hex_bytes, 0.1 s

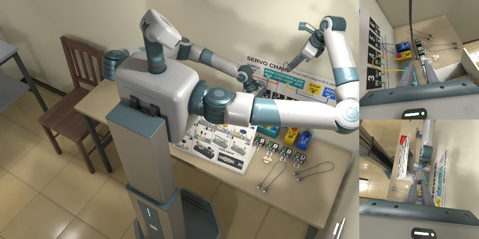R 399 967 1110, -37 90 24, 54 -1 84, 14. L 349 1326 1153, 46 80 -39, -64 0 -76, 34. Base. Camera 1528, -6 75 66, 100 8 0

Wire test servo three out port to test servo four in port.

7FA802800800800800FFF83C7F38347EB80581EC74800800800
